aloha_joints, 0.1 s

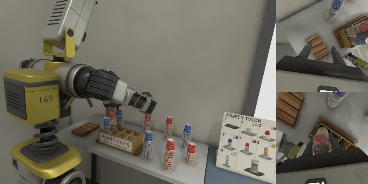R joints 65 10 -75 92 -117 95 25, 421 38 159, 7 9 -99, 77 -63 0, 48. L joints 78 71 -88 125 -107 62 22, 417 227 198, 34 -23 -91, -57 -82 0, 63. Torso joints 468. Base. Camera -374 -617 555, 84 50 -22, 52 -85 7
[1.363, 1.238, -1.536, 2.181, -1.875, 1.082, 0.387, 0.57, 1.137, 0.167, -1.304, 1.598, -2.046, 1.651, 0.443, 0.44, 0.468, 0.000, 0.000, 0.000]

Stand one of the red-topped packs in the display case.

[1.363, 1.238, -1.536, 2.181, -1.875, 1.081, 0.387, 0.57, 1.095, 0.171, -1.341, 1.570, -2.088, 1.591, 0.427, 0.41, 0.468, 0.000, 0.000, 0.000]
